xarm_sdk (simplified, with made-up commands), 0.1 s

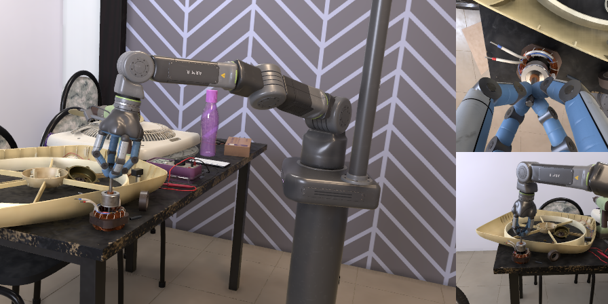R 571 469 132, 15 11 -98, -85 -50 -19, 1, tips 0 -10 144, 9 0 144, -1 7 143, -8 -1 143. Camera 251 1502 426, 5 -98 -21, -99 -7 8
arm.set_servo_cartesian([571.0, 469.3, 132.0, -169.3, 1.2, -59.4])
arm.set_gripper_position(6)
arm.move_thumb(0.0, -10.0, 143.8)
arm.move_index(8.6, 0.0, 143.7)
arm.move_middle(-1.0, 7.1, 142.8)
arm.move_ring(-8.4, -0.8, 143.3)

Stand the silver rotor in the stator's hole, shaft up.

arm.set_servo_cartesian([571.0, 469.3, 130.5, -169.3, 1.2, -59.4])
arm.set_gripper_position(0)
arm.move_thumb(0.0, 12.7, 126.6)
arm.move_index(-23.4, 0.9, 117.6)
arm.move_middle(0.1, -24.1, 116.1)
arm.move_ring(23.7, -2.3, 117.3)
